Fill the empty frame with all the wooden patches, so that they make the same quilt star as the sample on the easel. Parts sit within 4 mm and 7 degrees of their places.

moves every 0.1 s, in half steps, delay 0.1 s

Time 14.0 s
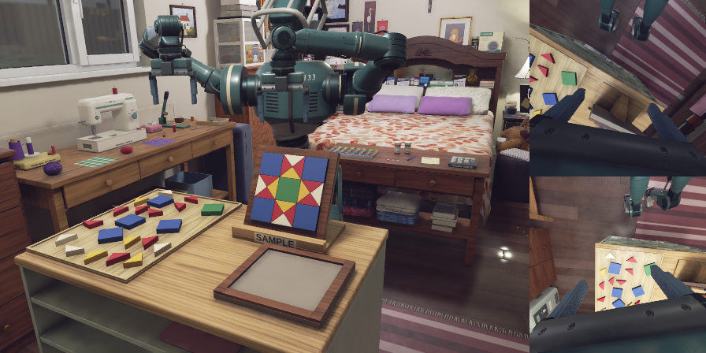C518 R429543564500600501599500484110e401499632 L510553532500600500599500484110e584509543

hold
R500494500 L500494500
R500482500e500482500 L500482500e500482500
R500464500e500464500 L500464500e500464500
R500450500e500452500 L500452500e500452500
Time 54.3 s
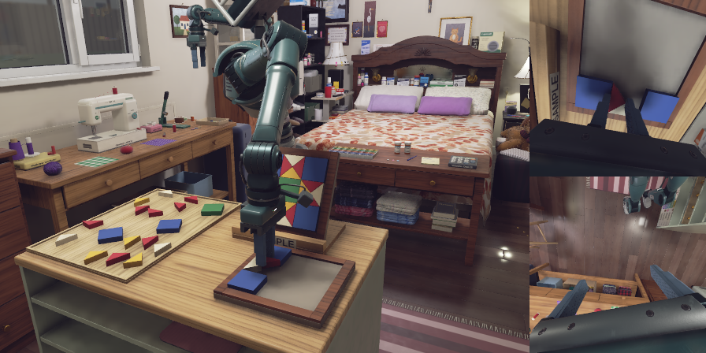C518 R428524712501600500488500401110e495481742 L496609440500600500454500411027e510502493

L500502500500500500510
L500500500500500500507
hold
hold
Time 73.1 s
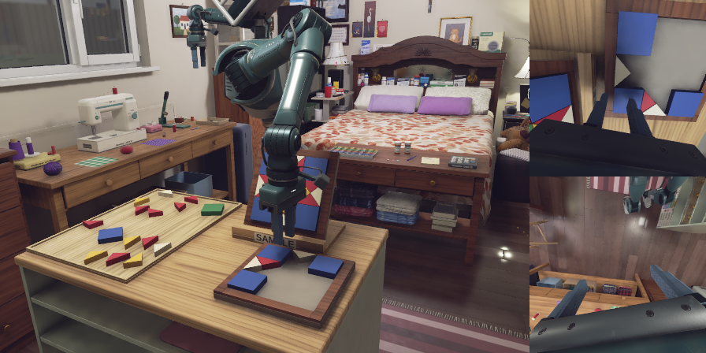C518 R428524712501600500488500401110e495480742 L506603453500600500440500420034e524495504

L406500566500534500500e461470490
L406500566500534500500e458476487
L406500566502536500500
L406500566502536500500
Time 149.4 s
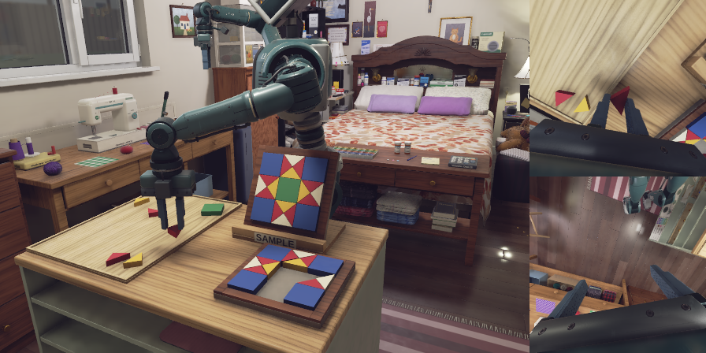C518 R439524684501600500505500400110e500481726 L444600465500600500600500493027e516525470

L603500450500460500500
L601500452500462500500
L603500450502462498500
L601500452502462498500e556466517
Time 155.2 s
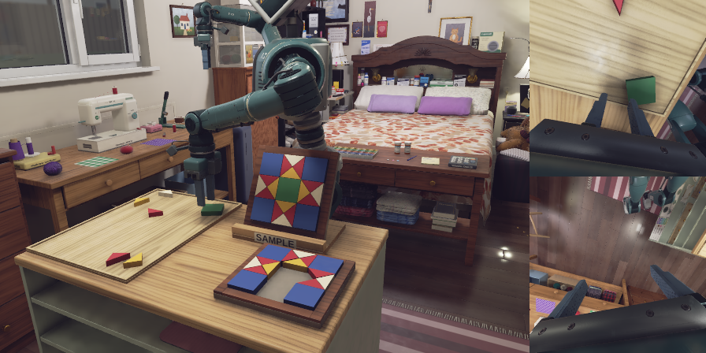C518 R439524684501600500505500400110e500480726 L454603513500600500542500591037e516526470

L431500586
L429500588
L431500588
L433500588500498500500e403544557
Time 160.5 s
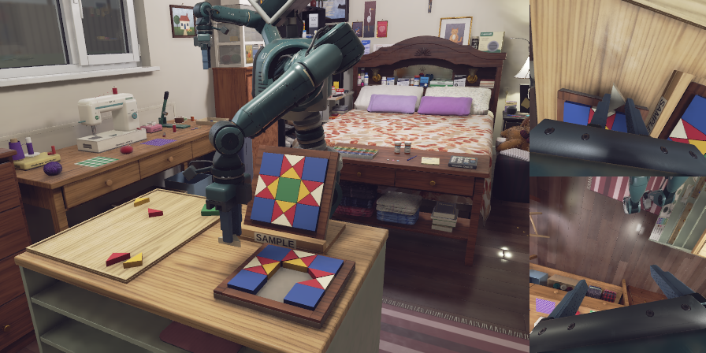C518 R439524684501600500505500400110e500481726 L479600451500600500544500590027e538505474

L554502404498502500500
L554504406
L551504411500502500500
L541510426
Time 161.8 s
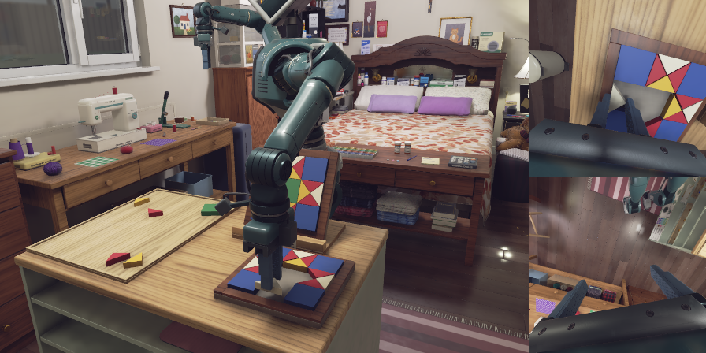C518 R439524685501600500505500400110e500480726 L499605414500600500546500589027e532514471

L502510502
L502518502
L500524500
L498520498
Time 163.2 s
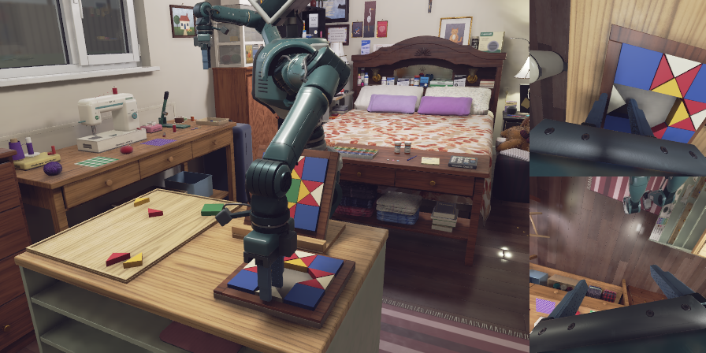C518 R439524684501600500505500400110e500480726 L499610414500600500546500589037e530517471

hold
hold
hold
L495482505
L490466513500500500503
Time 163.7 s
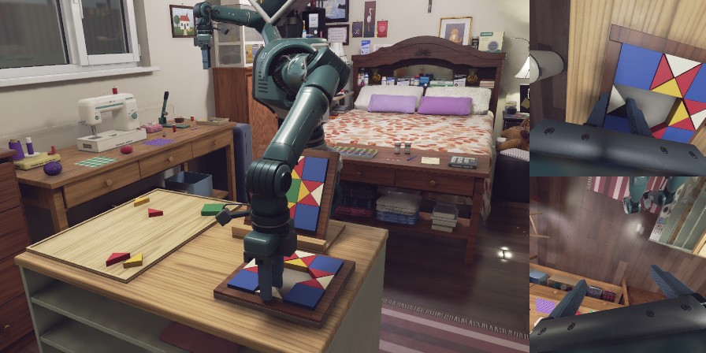C518 R439524685501600500505500400110e500480726 L499610414500600500546500589034e530517471

L474464534
L456474556
L441484573
L434492582e510488504
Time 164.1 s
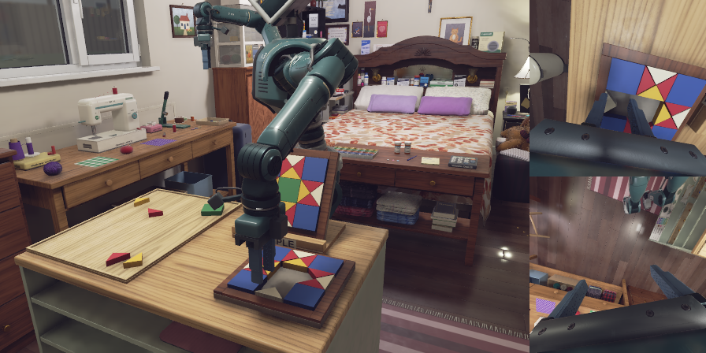C518 R439524685501600500505500400110e500480726 L494604420500600500546500589037e534511472

L431498586e502498500
L429500588
L431500588
L431502588
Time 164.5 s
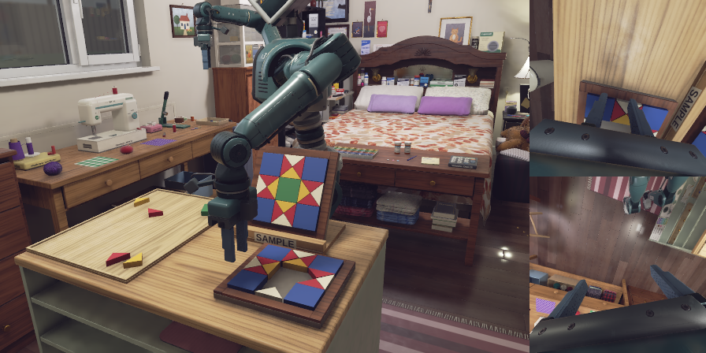C518 R439524685501600500505500400110e500480726 L482603436500600499546501589037e535510473

L429500588
L429500588
L431500586
L431502588
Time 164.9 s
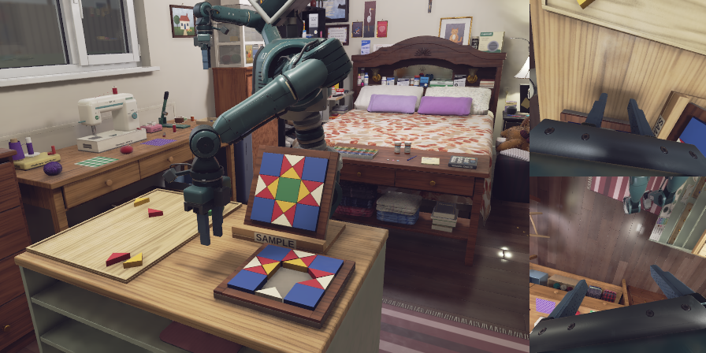C518 R439524684501600500505500400110e500480726 L465603456500600500546500589037e530512471

L431500588
L429500588
L429500588
L430500590
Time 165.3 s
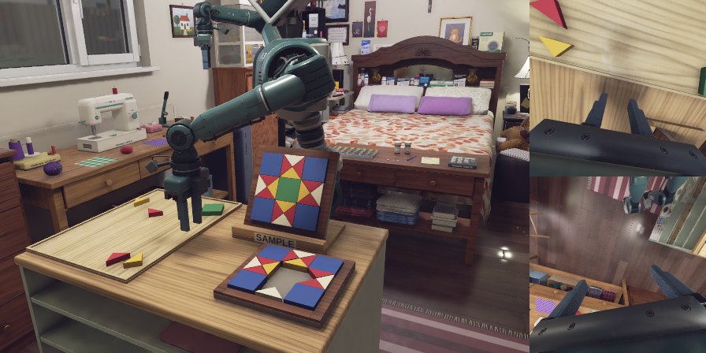C518 R439524684501600500505500400110e500480726 L451603474500600500546500589037e521521470

L431500588
L429500588
L429502588e416548521
L429500588
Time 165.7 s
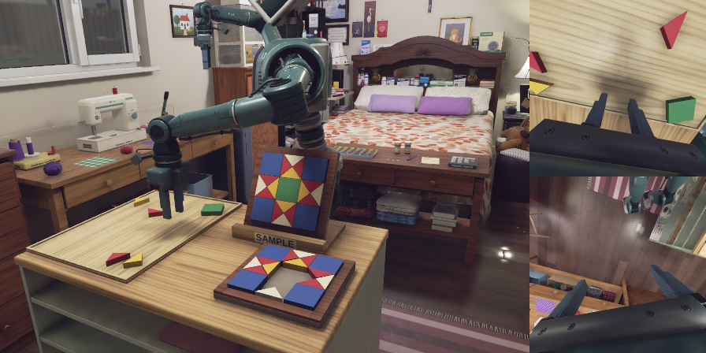C518 R439524684501600500505500400110e500480726 L438603491500600500546500589037e507533471

L433502584
L438506581
L447514566
L457520554
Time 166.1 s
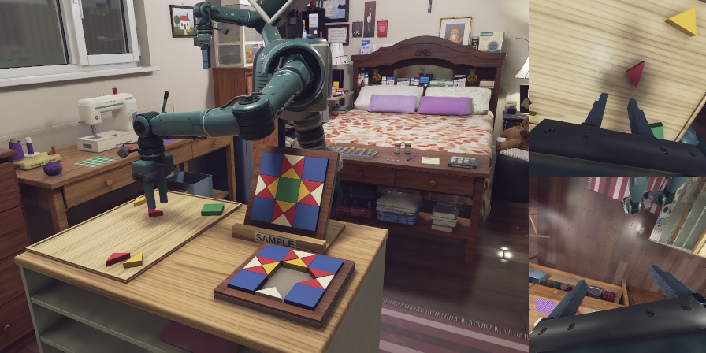C518 R439524685501600500505500400110e500481726 L422603511500600500546500589037e490541478

L474522532
L487522516
L497514504
L500506502
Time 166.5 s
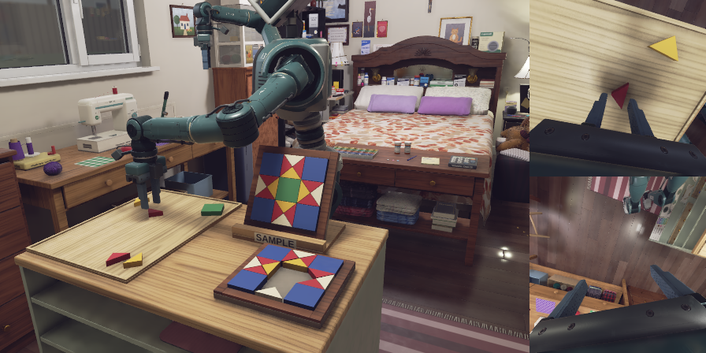C518 R439524685501600500505500400110e500481726 L416607519500600500546500589037e482545483

hold
hold
hold
L500510498500502500500
L500520498
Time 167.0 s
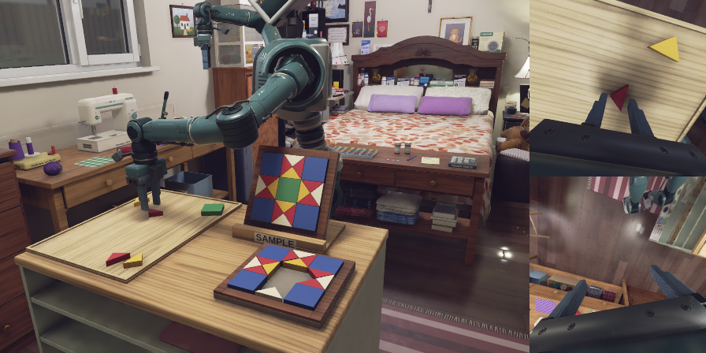C518 R439524685501600500505500400110e500481726 L416608519500600500546500589037e482546483

L500520500
L500510500500500500485
L500504500
L500504500
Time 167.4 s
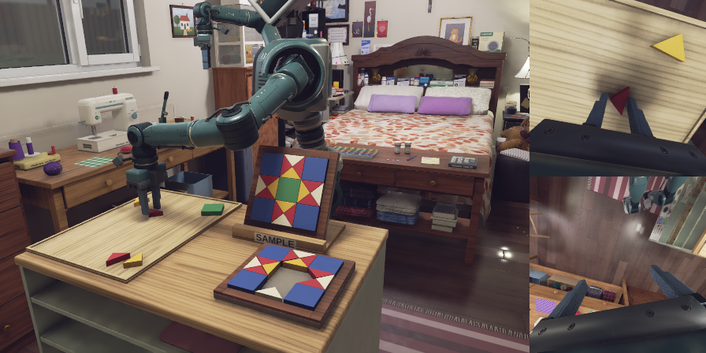C518 R439524685501600500505500400110e500481726 L416611519500600500547500588031e482547483

hold
hold
L500502500500500500494
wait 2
L500484500
L503464496500498500500
L515448480500486500500
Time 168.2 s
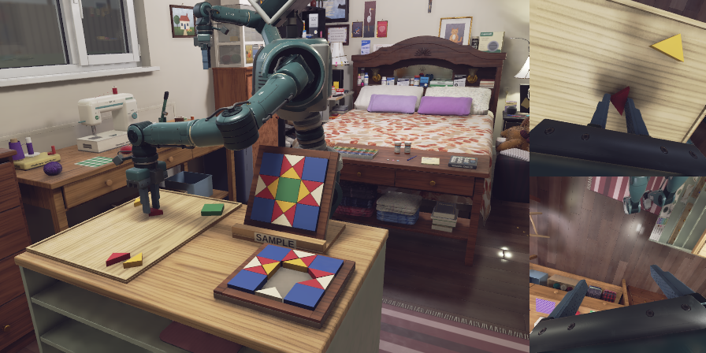C518 R439524684501600500505500400110e500481726 L416610519499600500547500588027e482547483

L533448461500472500500
L551462437500466500500
L563480423500466498500
L569492416500466498500
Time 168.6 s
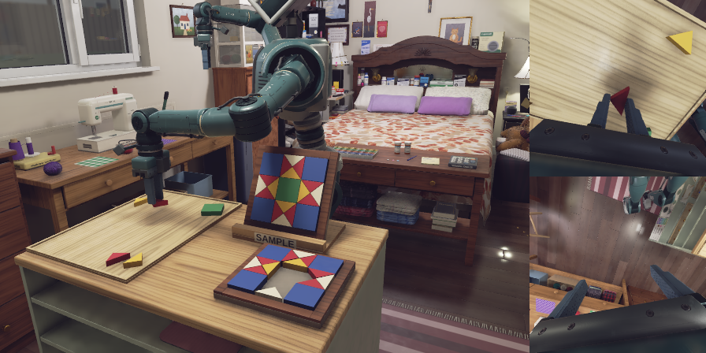C518 R439524685501600500505500400110e500481726 L424600509499600500529500596027e490541478

L571498414500466500500
L571500416500466500500
L571500414500464500500
L571500414500464500500
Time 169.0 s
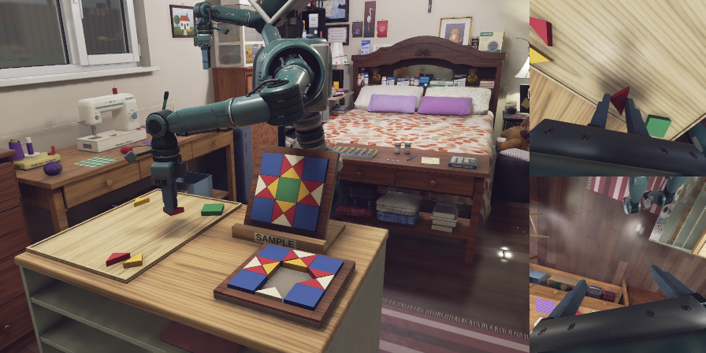C518 R439524684501600500505500400110e500481726 L438600491499600500505500600027e508532471

L571500414500466500500
L571500414500466498500
L569500416500466498500
L571500414500466500500
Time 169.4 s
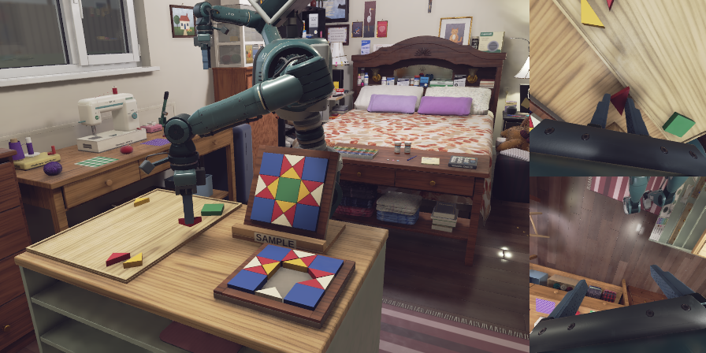C518 R439524685501600500505500400110e500481726 L453600473500600500479500598027e522520470

L571500414500466500500
L571500414500466500500
L571500414500466500500e535476510
L571500414498466500500
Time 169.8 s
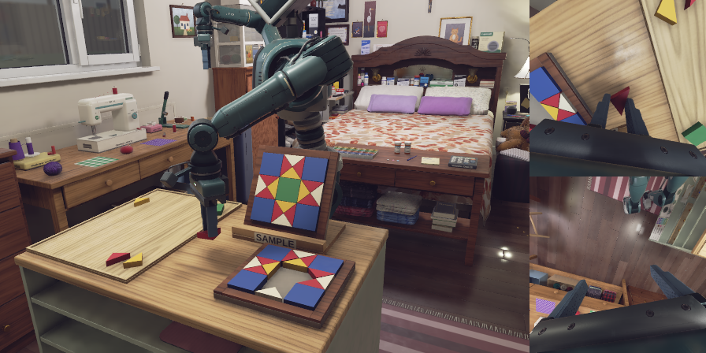C518 R439524685501600500505500400110e500481726 L468600455500600500456500590027e531511472

L569500416498464500500
L571500414500464500500
L571500414500466500500
L569502416500466500500
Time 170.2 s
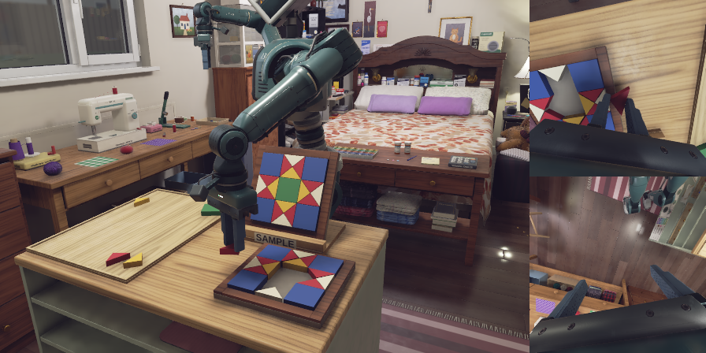C518 R439524685501600500505500400110e500481726 L482600437500600500434499575027e536507473

L563506423500466500500
L553512434500466500500
L543516448498466500500
L526520468498472498500
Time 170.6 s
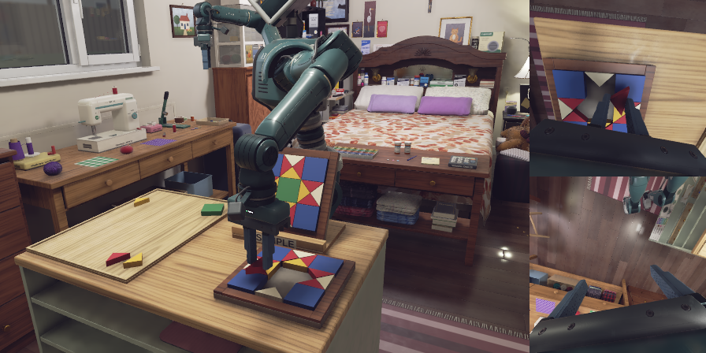C518 R439524684501600500505500400110e500481726 L494601424499600501420499560027e536509473

L513520482498480498500
L505514493500490500500
hold
hold
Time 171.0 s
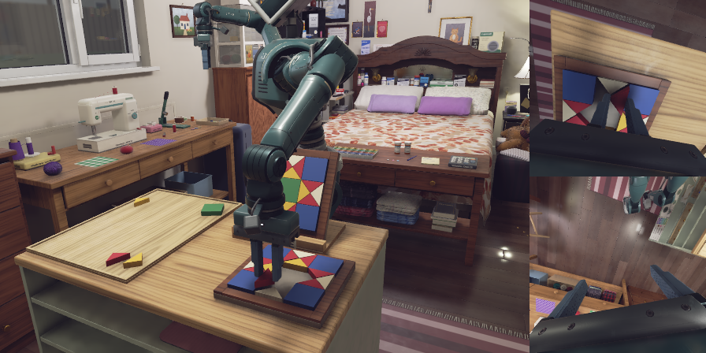C518 R439524684501600500505500400110e500481726 L497605419500600500411500546027e534511472

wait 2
L500504502500498500500
L499508504
L500516502
L500520500
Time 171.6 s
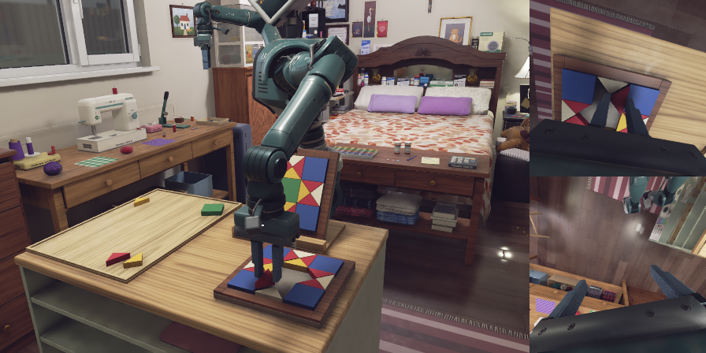C518 R439524684501600500505500400110e500481726 L497606419500600500411500546027e534511472

L498514500
L496506499
L496502499
L498504500
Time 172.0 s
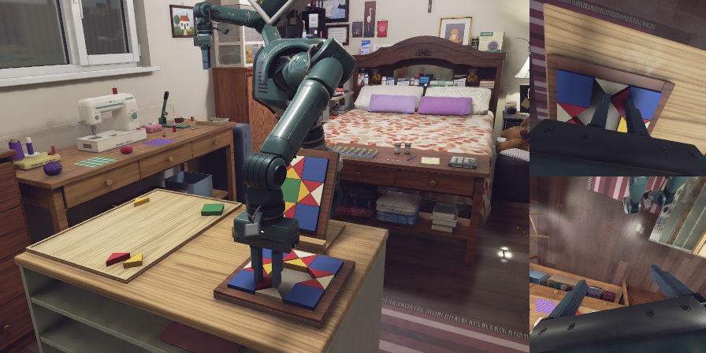C518 R439524684501600500505500400110e500481726 L497609419500600500411500546027e532513472

hold
L500502500500500500510
L500500500500500500506
hold
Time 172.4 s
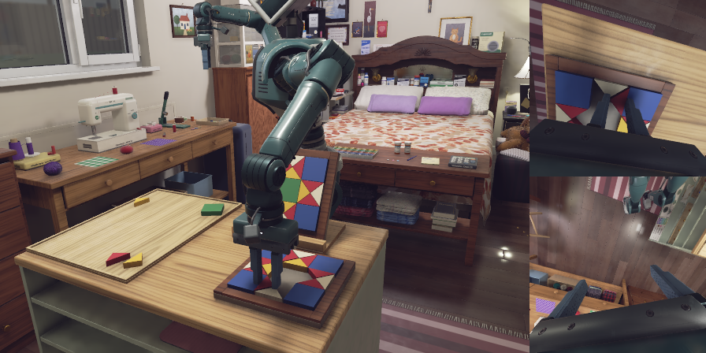C518 R439524684501600500505500400110e500481726 L497609419500600500411500546032e532513471

hold
hold
hold
L491482503
L480468509500502500504
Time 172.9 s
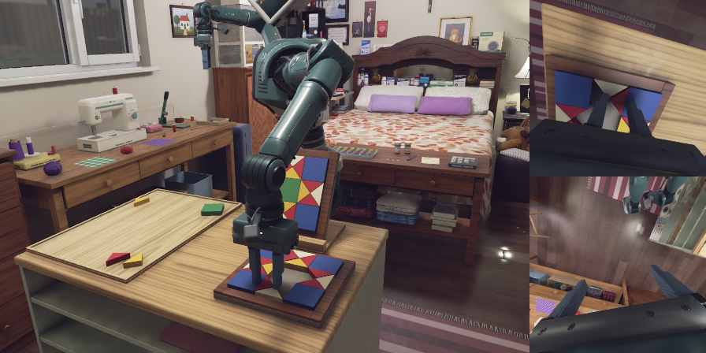C518 R439524684501600500505500400110e500481726 L497609419500600500411500546033e532513471

L456468521500508500500
L430478531500510500500
L406488539500512500500e479520492
L396496544500512500500e471532491
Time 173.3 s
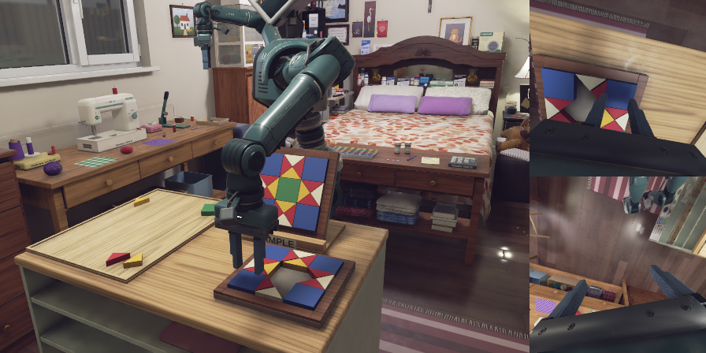C518 R439524685501600500505500400110e500481726 L486603424500600500414500550037e532511472

L391500547500512500500
L391500547500512500500
L391500547500512500500
L391500547500512500500
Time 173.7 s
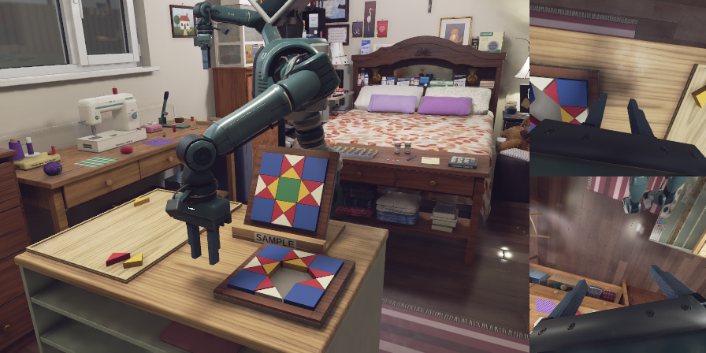C518 R439524685501600500505500400110e500480726 L463603434500600500419500558037e525518470

L393500545500510500500
L391500547500510500500
L391500547500512500500
L391502547500512500500
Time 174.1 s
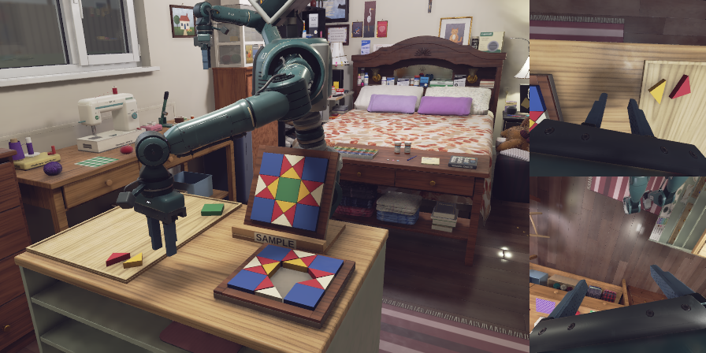C518 R439524684501600500505500400110e500480726 L441603443500600500423500564037e511529470

L395504546500512502500
L399506544500512502500
L415512537500512500500
L435518528500512500500
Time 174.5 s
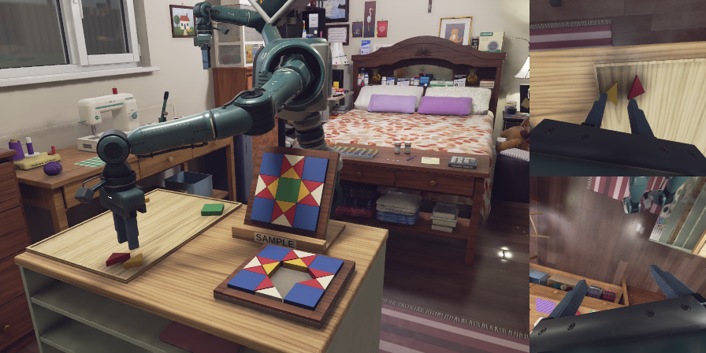C518 R439524684501600500505500400110e500480726 L419603453500600500429500571037e492537476

L461522516500510500500
L478522509500506502500
L491514503
hold
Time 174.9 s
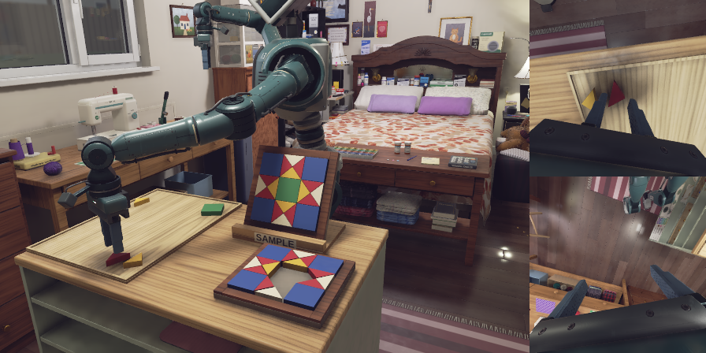C518 R439524684501600500505500400110e500480726 L412608456500600501434499575037e482541482

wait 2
L502512498
L502522498
L500520498500502500500
L500510500500502500485
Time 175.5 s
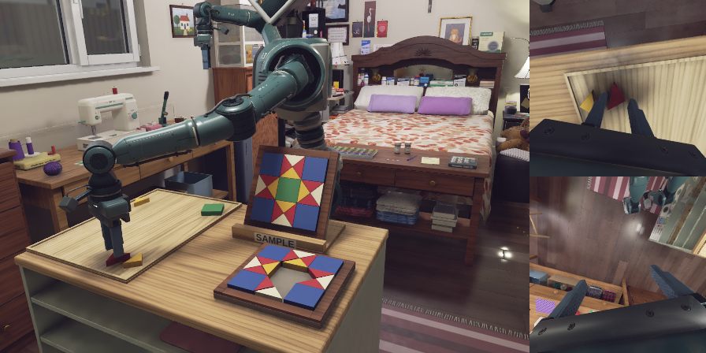C518 R439524685501600500505500400110e500480726 L412610456500600500433499575037e481542482

L500506500
hold
hold
hold
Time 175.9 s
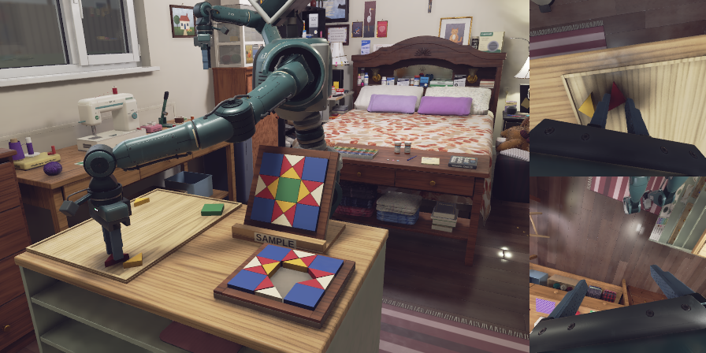C518 R439524685501600500505500400110e500480726 L412612456500600500434499575027e481542483

L500482500500500500494
L504462499
L526446488500496500500
L554448479500492500500
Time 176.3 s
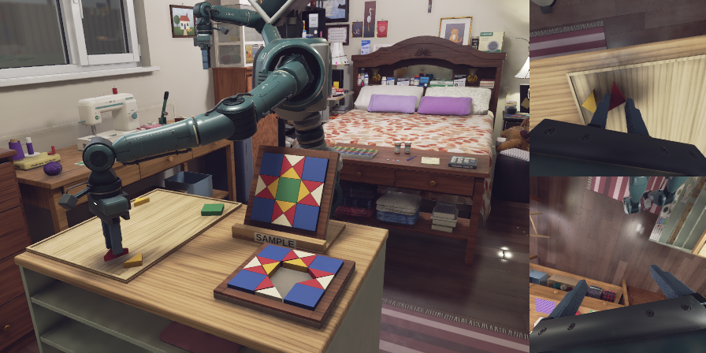C518 R439524684501600500505500400110e500480726 L413607455500600500434500575027e482541481

L582462467500490500500
L600482460500490498500
L609494455502490498500
L609498455502492500500
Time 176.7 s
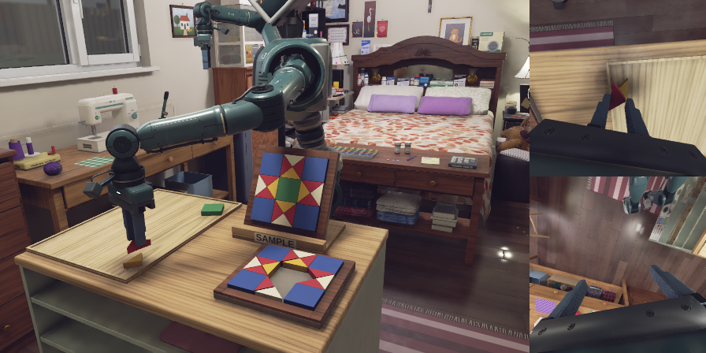C518 R439524684501600500505500400110e500480726 L430600448500600500429500570027e498535474

L609498453500492500500
L609500455500492500500
L611500455500490500500
L609500455500490500500
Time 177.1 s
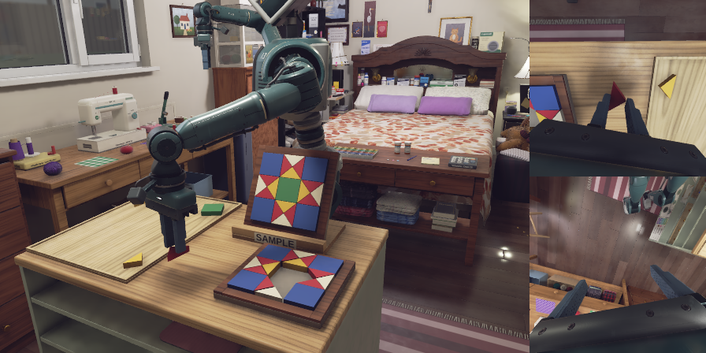C518 R439524685501600500505500400110e500480726 L453600439499600500425500566027e516525470

L609500455500490498500e558458505
L609500455500492498500
L607500455502492500500
L611500453500490500500
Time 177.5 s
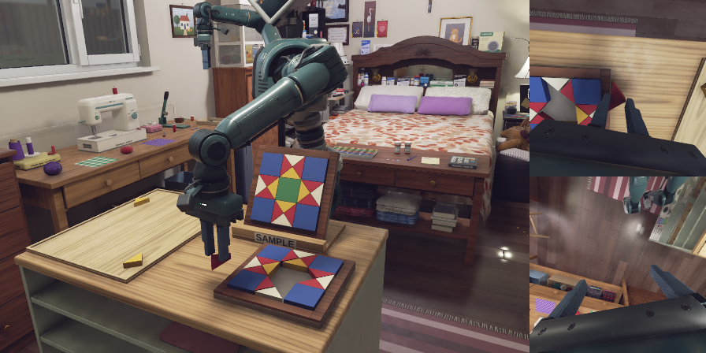C518 R439524684501600500505500400110e500481726 L475600429500600500420500561027e529515471

L606502457500490500500
L600504460500492500500
L585510465500492500500
L565516472500492500500
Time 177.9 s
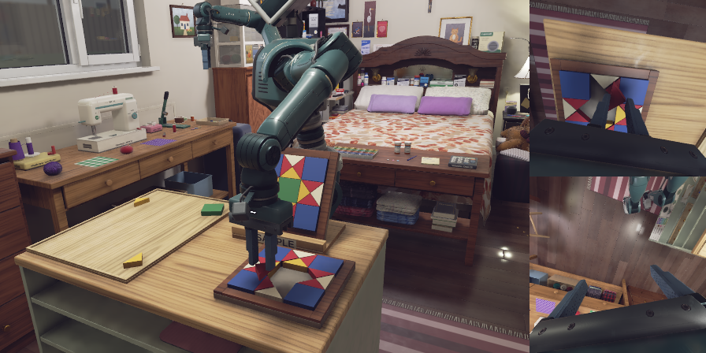C518 R439524685501600500505500400110e500481726 L495600421499600500417499556027e536509473

L541522482500492498500
L522522489
L507514497
L502504498498498500500
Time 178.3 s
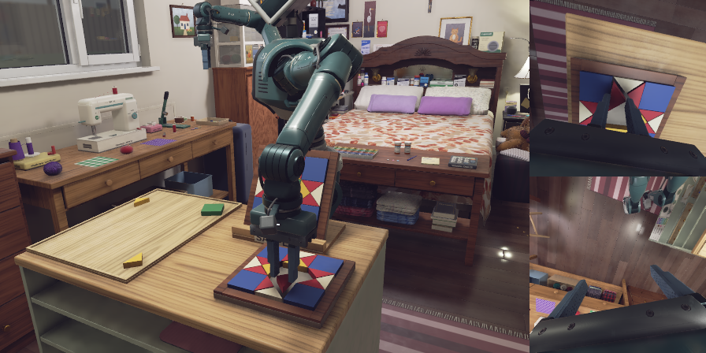C518 R439524684501600500505500400110e500481726 L505605417500600500414500551027e536510473

L500500500
L500500500
hold
L498504500502496500500
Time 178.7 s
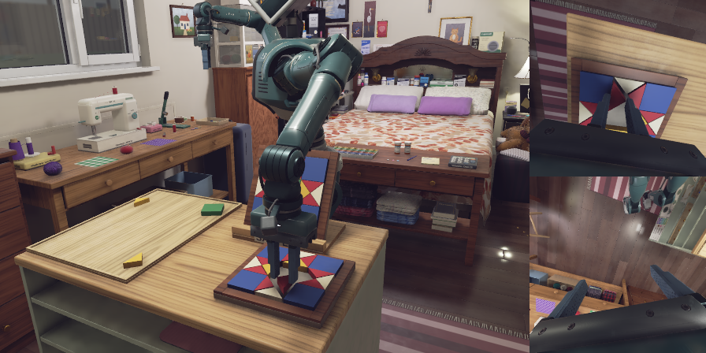C518 R439524685501600500505500400110e500481726 L505605417500600500414500551027e536510473

L496504501502492500500
L496504501
L498506500
L500512500
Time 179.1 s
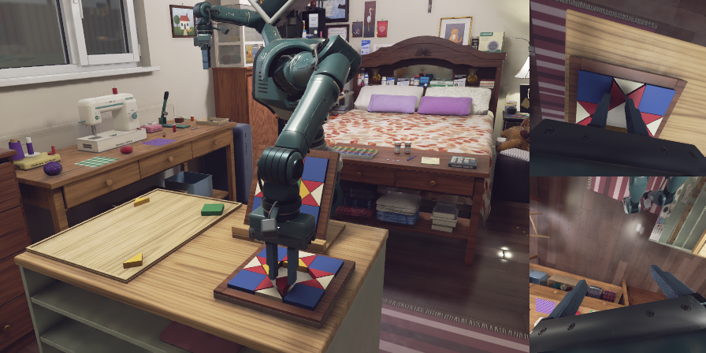C518 R439524684501600500505500400110e500481726 L504606417500600500412500547027e536511473

L500518500
L500514498
L501508494
hold
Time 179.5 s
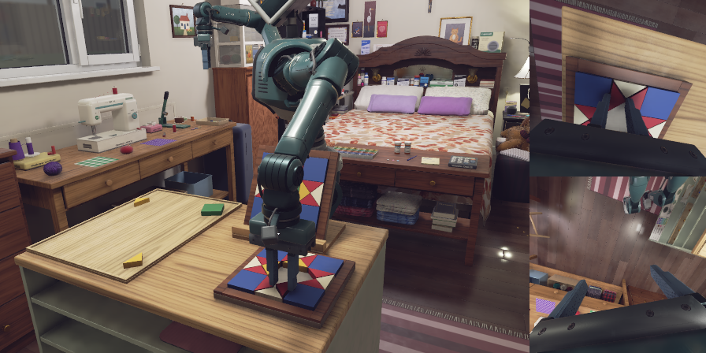C518 R439524684501600500505500400110e500481726 L504609417500600501412500548027e534512472

L500502498
hold
L498500500500500500510
L498500500500500500506
hold
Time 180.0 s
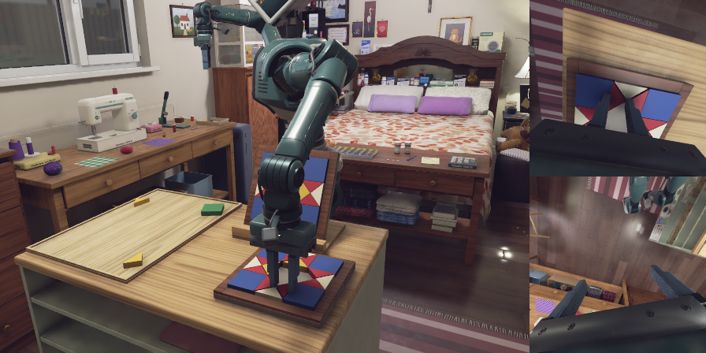C518 R439524684501600500505500400110e500481726 L504609416500600500412500547028e534513472

hold
hold
hold
L493484503
L482470509500500500504
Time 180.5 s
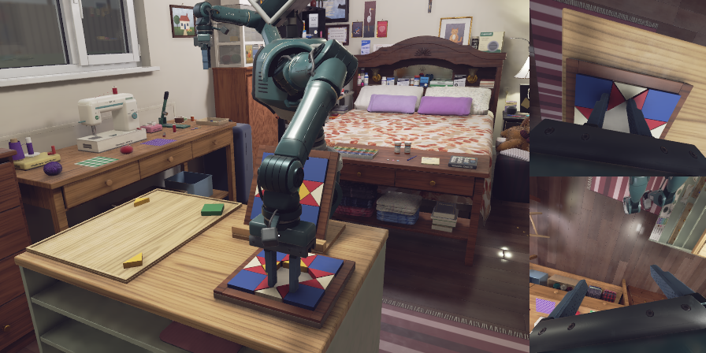C518 R439524685501600500505500400110e500481726 L504609416500600500412500547033e534513472

L461468518
L437478528e498498500
L415488537500502500500e488508496
L402494543e479512494
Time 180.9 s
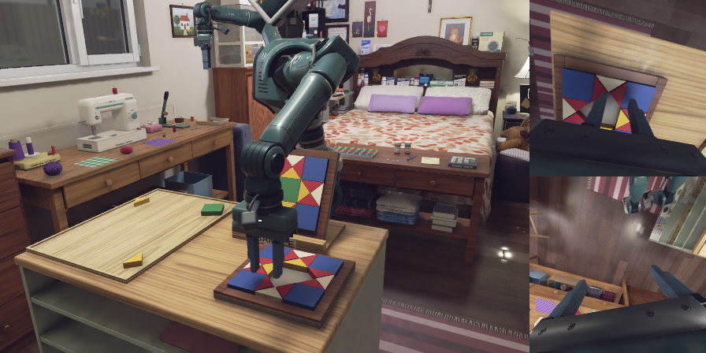C518 R439524685501600500505500400110e500481726 L494603420500600500412500548037e535511472

L399498544e471518493
L397500544e465526492
L398500542e461536492
L399500544
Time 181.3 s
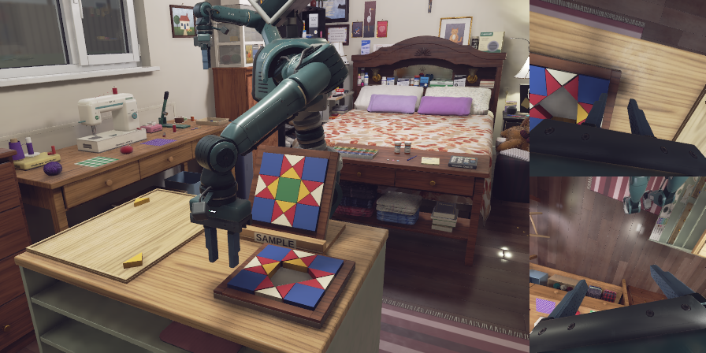C518 R439524685501600500505500400110e500480726 L473603430500600500412500548037e529515471

L399500544
L399500544500502500500
L400500542
L400500542
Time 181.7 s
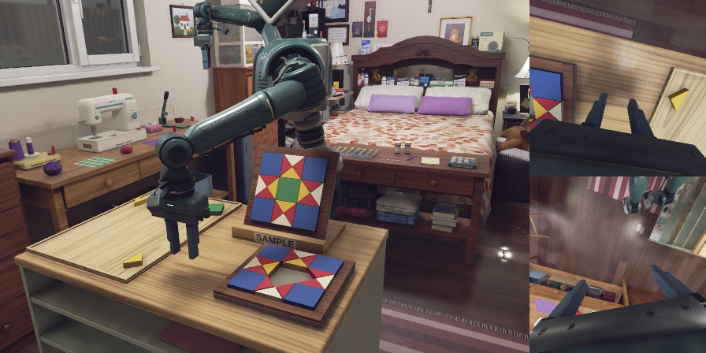C518 R439524685501600500505500400110e500480726 L452603439500600500413500549037e519523470

L402504543
L408506540
L423514534500502500500
L439520526
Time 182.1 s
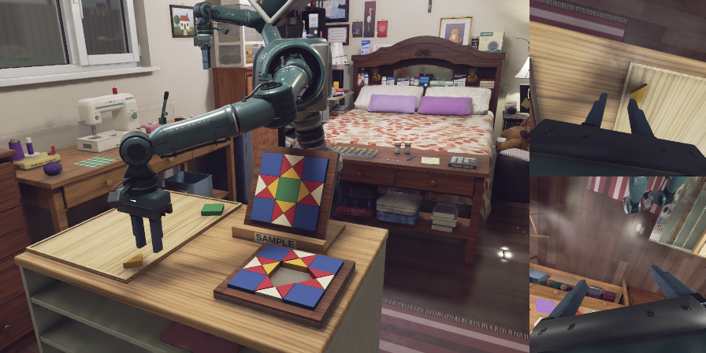C518 R439524685501600500505500400110e500481726 L433603447500600500413500549037e504533472

L463524516
L481522507
hold
hold
